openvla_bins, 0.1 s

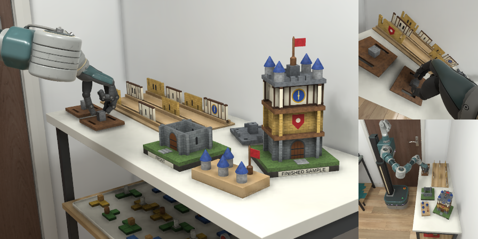R -224 -29 1517, 4 96 28, 83 -19 52, 27, tips 15 25 125, 24 66 126, 6 68 125, -10 40 66, -22 39 60. Base. Camera 438, -4 -96 -28

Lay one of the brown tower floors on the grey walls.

128 131 129 128 128 128 45 128 128 128 128 127 128 128 127 128 128 128 128 128 128 128 128 128 128
